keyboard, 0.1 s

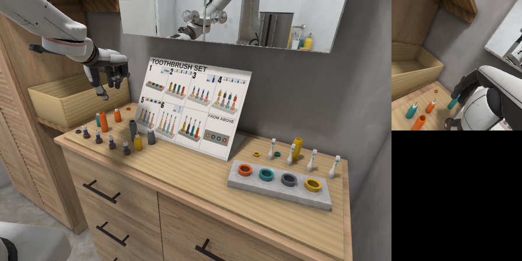R -304 260 755, -4 94 33, 18 -32 93, 48, tips 22 32 176, 33 101 178, 8 101 178, -14 57 94, -30 55 85. Camera 455, 1 49 87, 100 -2 0

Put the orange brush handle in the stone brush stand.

> a8 f7 w3 k2 e2
